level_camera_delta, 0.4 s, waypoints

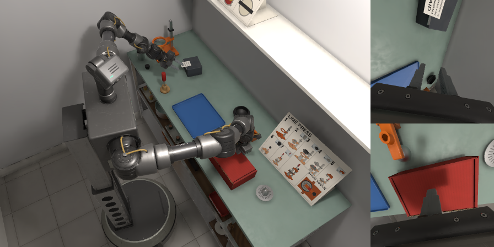R 287 1383 798, -3 100 6, 50 7 -86, 0. L -39 1345 1420, 76 64 6, 61 -75 24, 33. Base. Camera 1531, 0 81 58, 100 0 0

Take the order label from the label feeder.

R500500501500500500501 L431558621507505492500 B500500500
